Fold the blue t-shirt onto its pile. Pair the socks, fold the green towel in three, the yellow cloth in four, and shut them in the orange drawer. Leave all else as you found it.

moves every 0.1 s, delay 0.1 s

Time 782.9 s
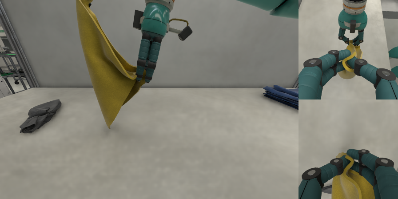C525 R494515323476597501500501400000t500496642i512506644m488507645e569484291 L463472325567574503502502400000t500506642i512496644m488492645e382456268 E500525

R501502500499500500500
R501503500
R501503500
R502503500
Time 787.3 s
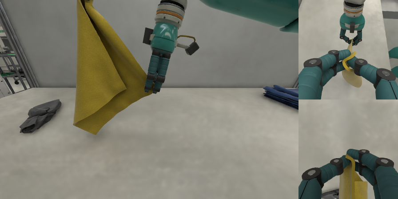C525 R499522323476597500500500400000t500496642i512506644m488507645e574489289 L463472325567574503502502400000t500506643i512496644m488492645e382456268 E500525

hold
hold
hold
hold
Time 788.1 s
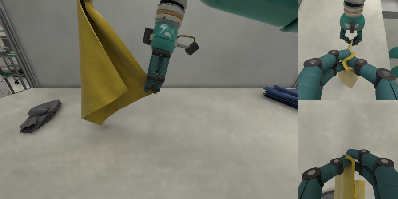C525 R499522323476597500500500400000t500496642i512506644m488507645e574489289 L463472325567574503502502400000t500506643i512496644m488492645e382456268 E500525

hold
hold
hold
hold
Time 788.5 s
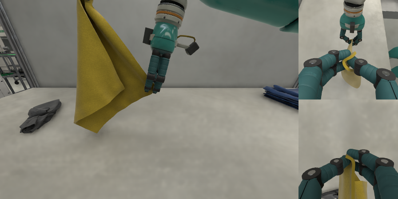C525 R499522323476597500500500400000t500496642i512506644m488507645e574489289 L463472325567574503502502400000t500506643i512496644m488492645e382456268 E500525

hold
hold
hold
hold
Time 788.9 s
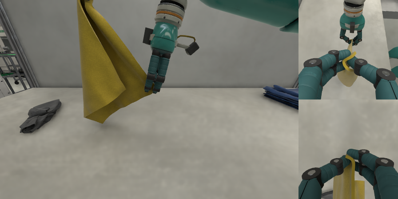C525 R499522323476597500500500400000t500496642i512506644m488507645e574489289 L463472325567574503502502400000t500506643i512496644m488492645e382456268 E500525

hold
hold
hold
hold
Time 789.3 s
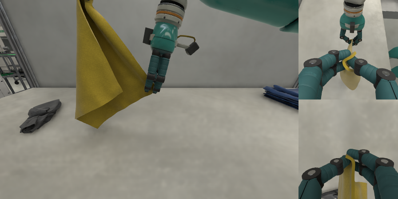C525 R499522323476597500500500400000t500496642i512506644m488507645e574489289 L463472325567574503502502400000t500506643i512496644m488492645e382456268 E500525

hold
hold
hold
R504496499500500503500 L499502500
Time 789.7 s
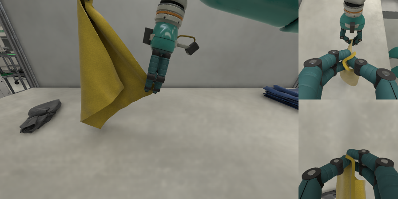C525 R499522323476597500500500400000t500496642i512506644m488507645e574489289 L463472325567574503502502400000t500506643i512496644m488492645e382456268 E500525

R508490498500500506500 L500505499500500499500
R509488498500499507500 L501507498
R509488497500499507500 L501507498500500499500
R508487497500500507500 L501507498500500498500
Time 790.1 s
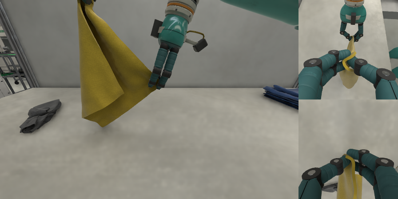C525 R502518322468595500501500400000t500496642i512506644m488507645e579489287 L463475324567574503502503400000t500506643i512496644m488492645e381457268 E500525

R508487497500500508500 L501507498
R509487497500500508500 L501507497499500499500
R510487497500500507500 L501507497500500499500
R510488497500500506500 L502507497501500499500
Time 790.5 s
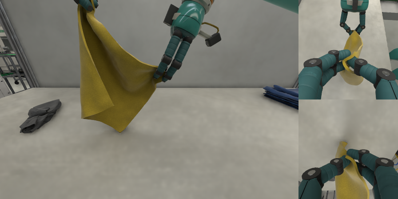C525 R506512321458591500501501400000t500496642i512506644m488507645e586491284 L464478323569572503502502400000t500506643i512496644m488492645e380459267 E500525

R509487497501500506500 L502507497501500499500
R509487496502501507500 L502507496502499499500
R510487496502501507500 L502507495
R510487496502500506500 L502506494502499500500
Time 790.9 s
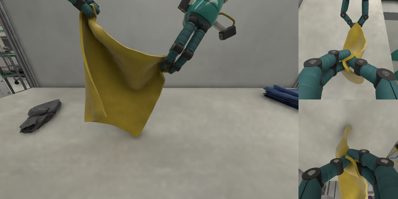C525 R510506319448585503500503400000t500496642i512506644m488507645e594492280 L465481321570571505503505400000t500506643i512496644m488492645e377461264 E500525

R510487495502500506500 L502507494502499500500
R511487495502501507500 L503507494502499499500e495499494
R511487495503501507500 L503507493502500499500e495499494
R511487495503500506500 L504507492502500499500
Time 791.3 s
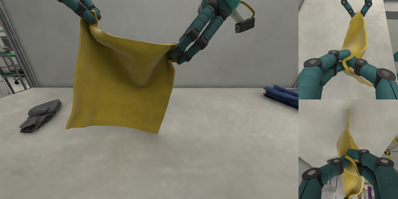C525 R514500317441580506498507400000t500496642i512506644m488507645e598493277 L466484319570571508504507400000t500506643i512496644m488492645e376461262 E500525

R510487495502500506500 L504507492
R510486495502501507500 L503507492502499500500
R511486495502501507500 L504507492502499500500
R512487494502500506500 L504508491502499499500
